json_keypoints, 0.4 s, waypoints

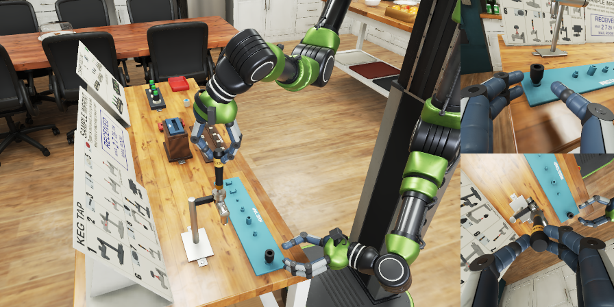R 601 142 299, 0 0 -100, -91 41 0, 15, tips 0 -16 144, 12 17 146, -12 16 146. L 454 258 39, 93 -33 -18, -33 -94 0, 36, tips 0 27 146, 12 -26 146, -12 -26 147. Base. Camera 738 747 735, -22 -79 -57, -96 28 -1
{"right": {"points": [601.0, 142.0, 419.5, 616.5, 134.9, 299.4, 584.5, 149.2, 299.5], "thumb": [0.0, -15.7, 144.5], "index": [11.5, 16.7, 146.0], "middle": [-11.5, 16.1, 145.8]}, "left": {"points": [343.0, 297.2, 60.3, 444.9, 231.2, 39.4, 463.8, 284.3, 39.2], "thumb": [0.0, 27.3, 145.6], "index": [11.5, -26.1, 146.4], "middle": [-11.5, -26.2, 146.8]}, "base": [0.0, 0.0, 0.000]}

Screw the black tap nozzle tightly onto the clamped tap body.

{"right": {"points": [600.0, 143.5, 418.9, 609.5, 138.5, 299.0, 590.2, 147.1, 298.9], "thumb": [0.0, -2.9, 139.6], "index": [11.5, 5.3, 142.1], "middle": [-11.5, 4.4, 141.0]}, "left": {"points": [342.7, 297.9, 60.1, 444.7, 231.8, 39.1, 463.5, 285.0, 39.0], "thumb": [0.0, 27.4, 145.5], "index": [11.5, -26.2, 146.3], "middle": [-11.5, -26.3, 146.8]}, "base": [0.2, -0.3, -0.001]}
